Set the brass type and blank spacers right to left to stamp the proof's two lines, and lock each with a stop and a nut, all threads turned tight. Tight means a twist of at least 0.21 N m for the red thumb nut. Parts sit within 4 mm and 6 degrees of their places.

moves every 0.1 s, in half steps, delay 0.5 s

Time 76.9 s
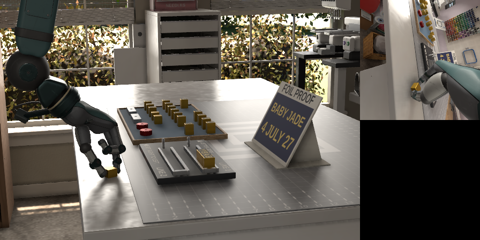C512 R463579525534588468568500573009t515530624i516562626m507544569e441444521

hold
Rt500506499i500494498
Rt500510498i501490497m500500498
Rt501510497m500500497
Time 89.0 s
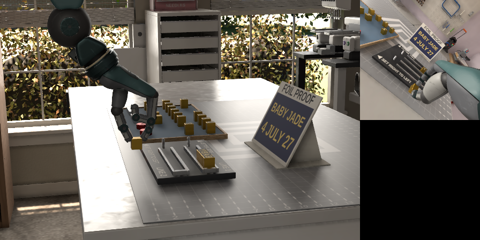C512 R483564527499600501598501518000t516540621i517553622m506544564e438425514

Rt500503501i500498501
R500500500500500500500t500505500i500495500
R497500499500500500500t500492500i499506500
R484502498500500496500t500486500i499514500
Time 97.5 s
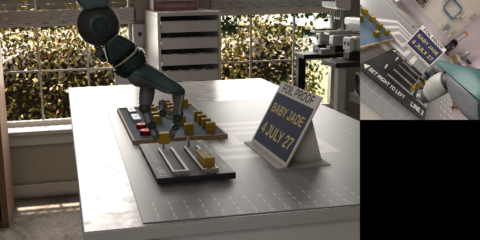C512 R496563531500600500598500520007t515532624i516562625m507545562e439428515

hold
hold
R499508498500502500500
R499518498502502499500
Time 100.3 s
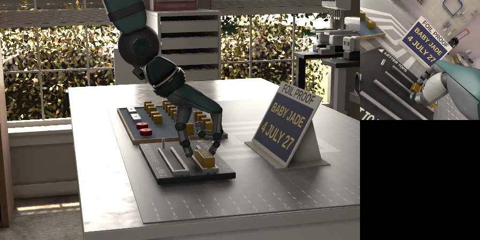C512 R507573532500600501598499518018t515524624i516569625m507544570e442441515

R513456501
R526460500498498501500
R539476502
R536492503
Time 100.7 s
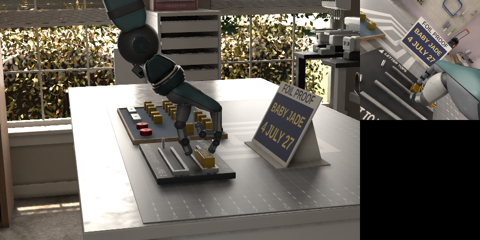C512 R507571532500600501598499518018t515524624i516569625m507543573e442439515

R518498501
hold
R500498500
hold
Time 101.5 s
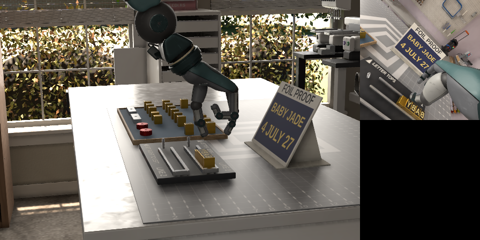C512 R514563533500600500598500519018t515524624i516569625m507543574e441436515

B549500500
B557500500
B562500500
B563500500
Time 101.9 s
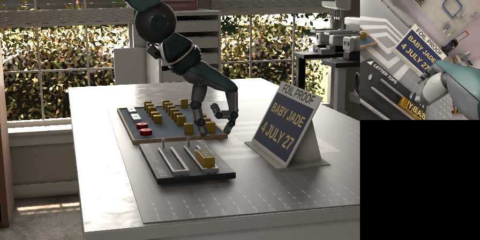C512 R513563537500600500598500519018t515524624i516569625m507543574e440436520

B562500500
B558500501
B550500501
B540500500
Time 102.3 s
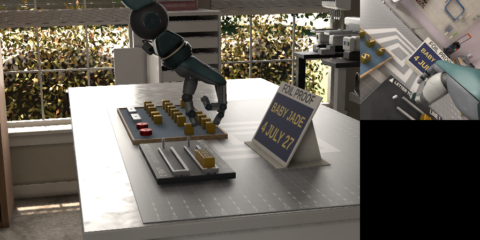C512 R509563561500600500598500519018t515524624i516569625m507543574e436436543

B529500500
B516500500
hold
hold
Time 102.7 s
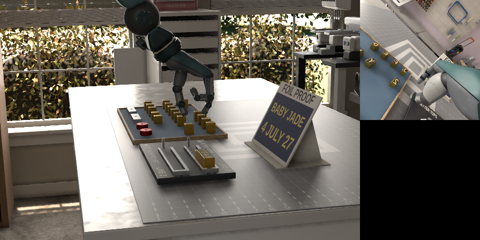C512 R504563588500600500598500519018t515524624i516569625m507543574e431436567

hold
hold
hold
R500500500
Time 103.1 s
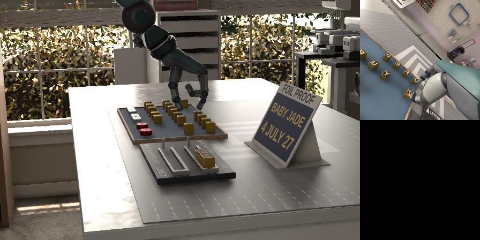C512 R503563593500600500598500519018t515524624i516569625m507543574e429436575

hold
hold
hold
hold
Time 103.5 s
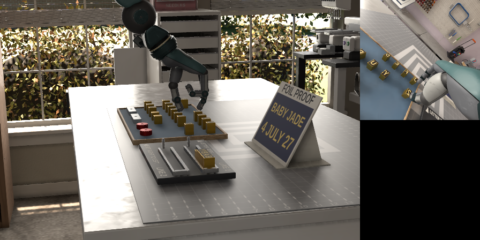C512 R503563593500600500598500519018t515524624i516569625m507543574e429436575

R518502501
R536506505500500500500
R553516509
R558524511
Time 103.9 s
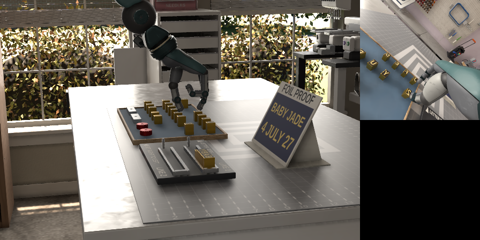C512 R503563593500600500598500519018t515524624i516569625m507543574e429436575

R537538507
R513544501t500502500i499498501
R502536499t500504499i500498500m500500499
R500522500t500505500i500497500m499500500
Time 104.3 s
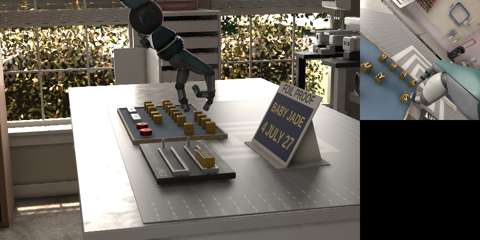C512 R510565594500600500598500519018t515524624i516569625m507543574e430441575

R500512500t500504500i500495500
R500508500t500503500
Rt500504500i500495500
Ri500494500
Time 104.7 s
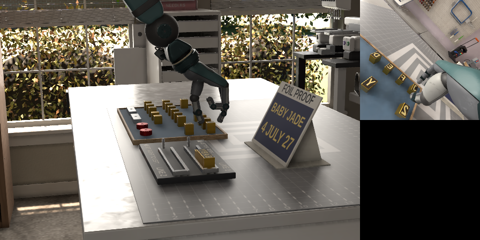C512 R515573595500600500598500519015t515526624i515568625m507543574e431453575

Rt500501500
Rt500503499i500495498
Rt501508498i502492497m501500497
Rt501513496i502488496
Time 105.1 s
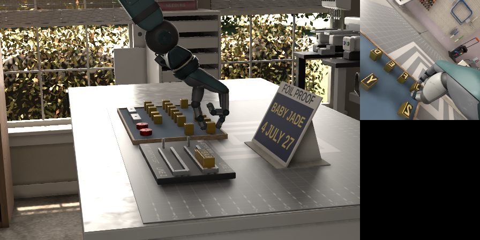C512 R515575595500600500598500519008t515530624i515563626m506543574e431455575

R500496500t501513496i502489496m500500497
R500484500t501514496i501488496m500500497
R498470501t501513496m500500497
R488454498i502488496m500500497
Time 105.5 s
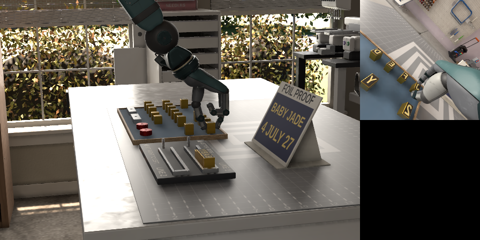C512 R515575595500600500598500519007t515530624i516561625m506543574e431455575

R475444497
R445458492m500500497
R419480487
R419494485
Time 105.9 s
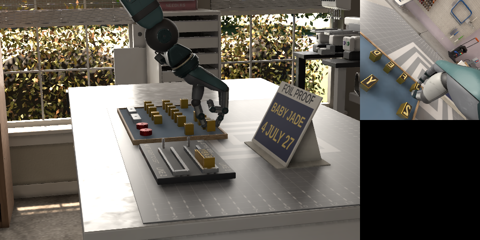C512 R514571595500600500598500519006t515531624i515561625m506544569e431452575

R435498489m500500497
R464500495
hold
Rm500501499
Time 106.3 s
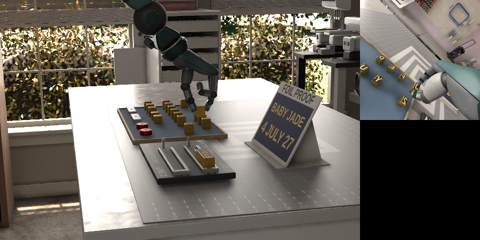C512 R504564593501600500598499519006t515531624i516561625m506544566e430436575

R500502500
hold
hold
R500498500 B497500500
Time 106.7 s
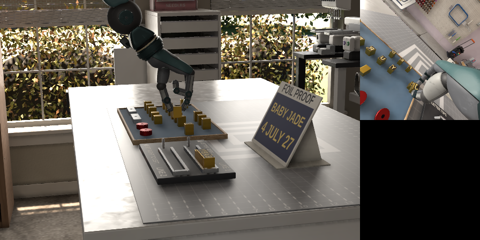C512 R495563592500600500598500519006t515531624i516561625m507544564e429432575

B487500500
B473500500
B460500500
B450500500
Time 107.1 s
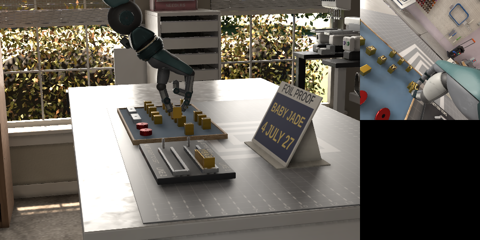C512 R495564592500600500598500519007t515531624i516561625m507545563e429432575

B442500500
B438500500
B438500500
B442500500
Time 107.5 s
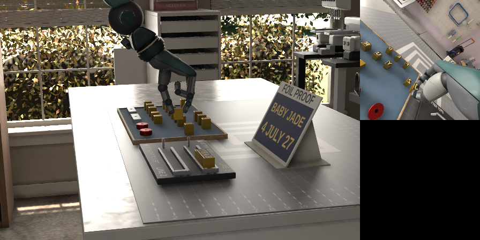C512 R497563582500600500598500519007t515531624i516561625m507545563e431432565

B448500500
B458500500
B470500500
B484500500
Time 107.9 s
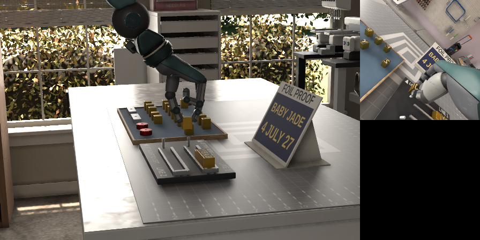C512 R503563553500600500598500519007t515531624i516561625m507545563e435432540

hold
hold
hold
hold
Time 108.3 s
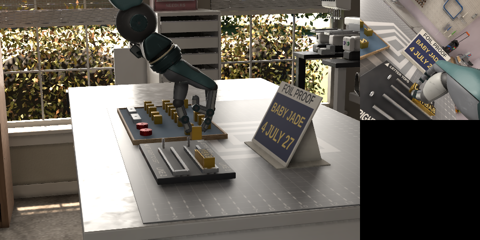C512 R506563538500600500598500519007t515531624i516561625m507545563e439432522

hold
R500506500
R501516502
R502526499
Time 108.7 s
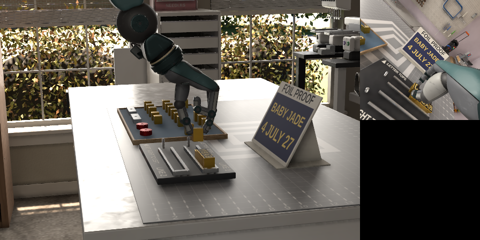C512 R506563537500600500598500519007t515531624i516561625m507545563e439432520

R501532497502502499500
R499530498
R500520500500500500500
R501510497
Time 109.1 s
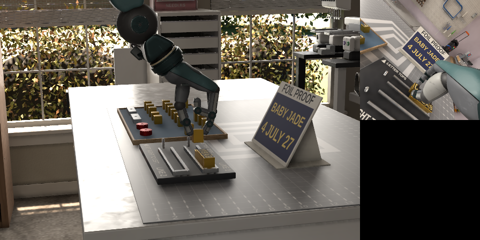C512 R506566537500600500598500519007t515531624i516561625m507545563e440433520

R502504495
R502504495
hold
R500502500
